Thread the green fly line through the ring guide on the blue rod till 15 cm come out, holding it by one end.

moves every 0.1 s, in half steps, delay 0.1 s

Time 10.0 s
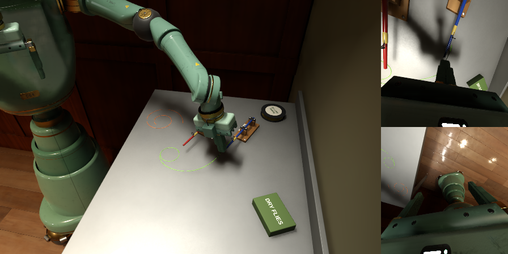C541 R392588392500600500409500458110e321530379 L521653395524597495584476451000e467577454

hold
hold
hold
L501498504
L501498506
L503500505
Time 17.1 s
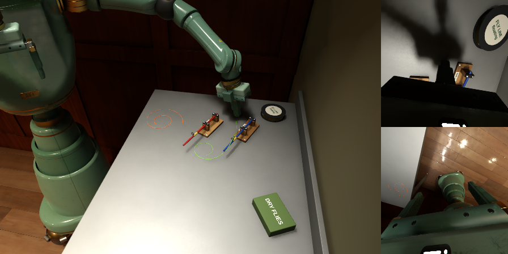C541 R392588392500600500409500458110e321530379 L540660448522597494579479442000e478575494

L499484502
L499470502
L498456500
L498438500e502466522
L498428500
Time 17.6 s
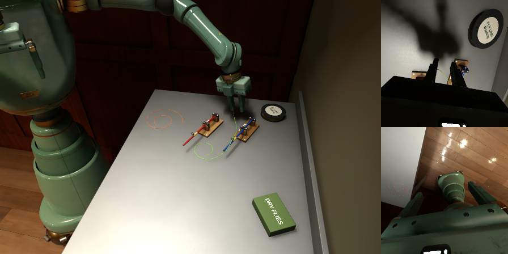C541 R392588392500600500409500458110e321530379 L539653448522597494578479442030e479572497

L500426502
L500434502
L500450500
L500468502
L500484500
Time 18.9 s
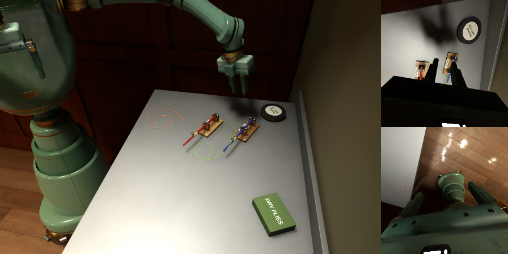C541 R392588392500600500409500458110e321530379 L540635448522597494578479442030e479565502

done
